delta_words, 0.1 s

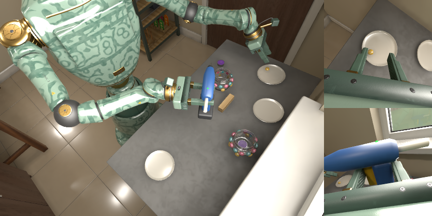R 73 588 399, 98 0 -20, -20 0 -98, 50. L 358 728 673, 54 80 -28, -38 -6 -92, 44. Base. Camera 1625, -13 84 52, 99 16 0

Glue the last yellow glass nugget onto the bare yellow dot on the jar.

R right 0 tipaway 0 close 2 L right 17 down 20 away 2 cw 3 tipright 7 B500500500
